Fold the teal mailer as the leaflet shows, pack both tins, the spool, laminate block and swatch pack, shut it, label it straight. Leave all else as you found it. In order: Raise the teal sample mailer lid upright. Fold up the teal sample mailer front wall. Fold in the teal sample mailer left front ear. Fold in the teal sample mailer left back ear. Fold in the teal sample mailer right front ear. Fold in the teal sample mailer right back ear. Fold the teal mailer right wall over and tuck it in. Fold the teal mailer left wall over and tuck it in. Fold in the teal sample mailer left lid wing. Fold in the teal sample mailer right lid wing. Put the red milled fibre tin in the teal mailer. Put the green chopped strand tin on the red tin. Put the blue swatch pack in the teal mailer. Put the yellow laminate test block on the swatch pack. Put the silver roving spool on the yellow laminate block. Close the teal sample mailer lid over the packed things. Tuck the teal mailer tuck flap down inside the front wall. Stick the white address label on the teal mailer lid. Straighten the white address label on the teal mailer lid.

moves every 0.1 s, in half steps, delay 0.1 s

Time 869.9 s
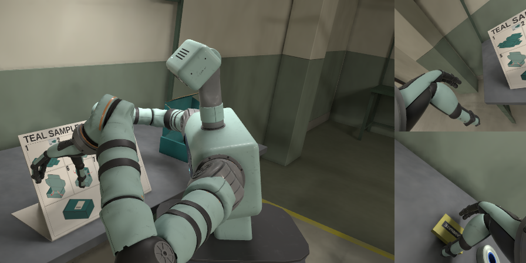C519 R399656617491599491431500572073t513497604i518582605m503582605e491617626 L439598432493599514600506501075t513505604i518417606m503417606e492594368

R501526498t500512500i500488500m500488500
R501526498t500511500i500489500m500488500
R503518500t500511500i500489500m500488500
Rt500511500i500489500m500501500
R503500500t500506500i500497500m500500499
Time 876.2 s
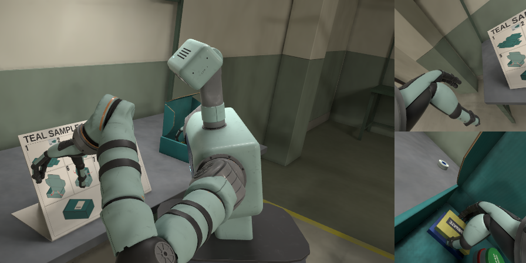C519 R504656655494599489412500548044t512511605i517568605m503568605e570634594 L439598432493599514600506501075t513505604i518417606m503417606e492595368

R503504500
hold
hold
R502502501
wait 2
R502498501
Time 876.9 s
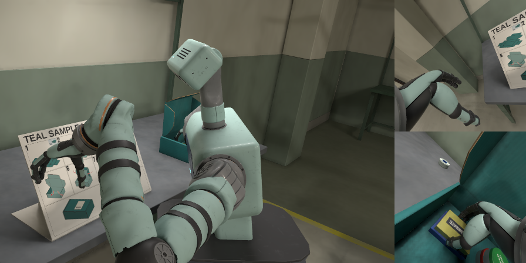C519 R504657655494599490412500548044t512511605i517568605m503568605e569634594 L439598432493599514600506501075t513505604i518417606m503417606e492595368

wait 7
Rt501521496i500486498m501492499
Rt500506500i500496500m500498500
Rt500499500i500501500m500501500
Rt500499500i500501500m500501500
Rt500499500i500502500m500502500
Rt500498500i500502500m500502500
Rt500493500i500506500m500506500
Rt500491500i500509500m500508500
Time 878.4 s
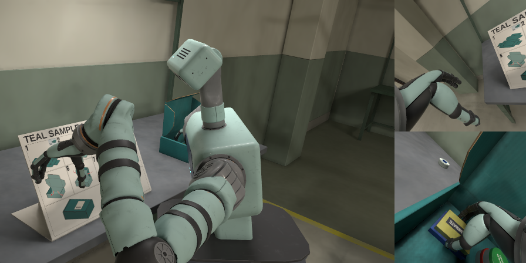C519 R504657655494599490412500548053t512507605i518572606m503572605e569634594 L439598432493599514600506501075t513505604i518417606m503417606e492595368

Rt500494500i500506500m500506500
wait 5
R503496500
hold
R503496500
hold
hold
R501476498t500495500i500505500m500505500
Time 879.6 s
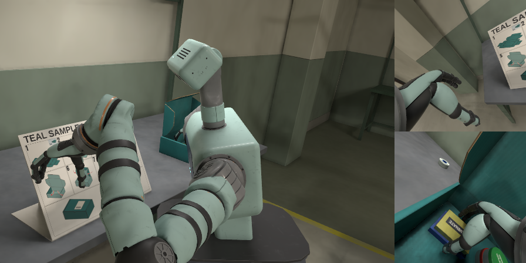C519 R505657655494599490412500548065t512500605i518578606m503578605e570634594 L439598432493599514600506501075t513505604i518417606m503417606e492595368

R504450495t500492499i500508500m500509500
R515422492i500507499
R524410484500498500500e530438507
R524432465503486500500i500501500e525462492
R517462452507470498500
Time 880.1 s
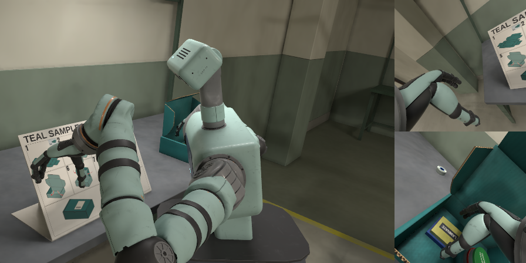C519 R508640652495599490411500546081t512493604i518586605m503586605e576622595 L439598432493599514600506501075t513505604i518417606m503417606e492595368

R514478446508464499500
R515482445507464498500
R517482443508462496500
R511482444507462498500
R488490446506466500500e504500493
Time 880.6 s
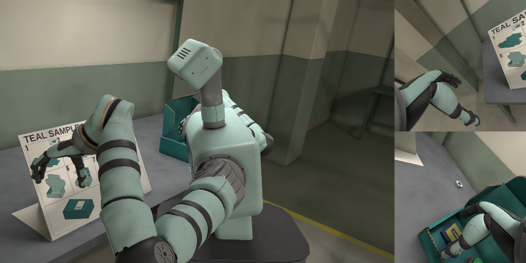C519 R512635637500600498401500515081t512493604i518586605m503587605e582619589 L439598432493599514600506501075t513505604i518417606m503417606e492595368

R460498448503470500500e491510511
R432506447500474500500e477514530
R415510449500476500500e466512547
R408512451499478502500e456516555
R408512454499482502500e447516560
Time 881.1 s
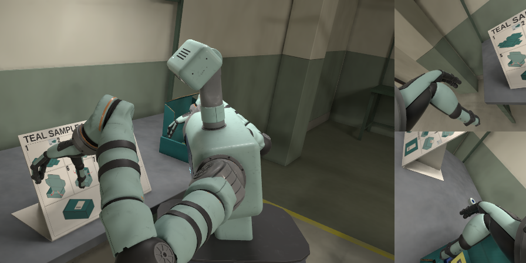C519 R495636623501600501401501489081t512493604i518586605m503587605e575622598 L438598432493599514600506501075t513505604i518417606m503417606e492595368

R408510466499496502500e440512562
R408508485499514502500e437510559
R409506499500528503500e435506555
R410504505500536503500e431500554
R410504507500538503500e426494553
